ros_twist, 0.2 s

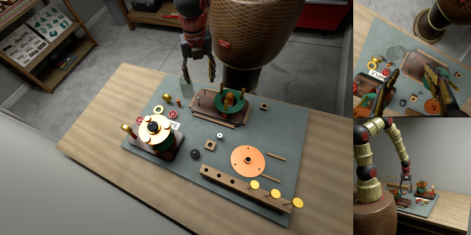R 447 83 173, -1 1 -100, -78 62 1, 75. Base. Camera 753 421 668, -22 -47 -85, -72 67 -19

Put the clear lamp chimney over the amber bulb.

twist: {linear: {x: 0.033, y: -0.122, z: -0.007}, angular: {x: -0.02, y: 0.00, z: -0.71}}
gripper: {position: 0.075}
cmd_vel: {linear: {x: 0.000, y: 0.000}, angular: {z: 0.00}}
